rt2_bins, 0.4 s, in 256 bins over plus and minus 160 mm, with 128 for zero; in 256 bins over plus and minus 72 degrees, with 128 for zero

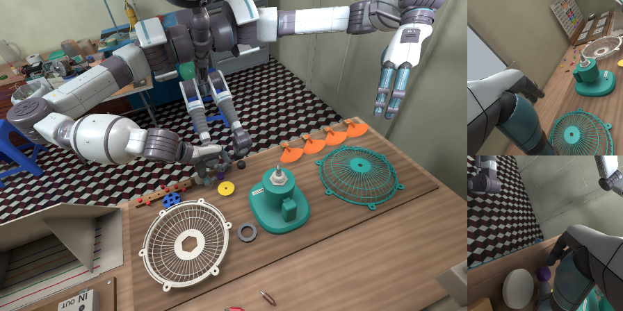R 642 -126 821, 37 21 -91, -49 87 0, 20, tips 24 30 133, 25 86 135, 9 55 93. L 776 318 1061, 12 -12 -98, -69 70 -17, 119, tips 22 14 152, 30 -130 154, 6 -130 154. Base. Camera 1143 -180 1454, -67 14 -73, 35 93 -13

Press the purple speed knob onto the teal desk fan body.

0 128 128 128 128 128 128 227 128 129 128 128 124 128 128 128 128 128 128 128 128 128 128 0 128 128 128 128 128 128 128 128 128 128 128 128
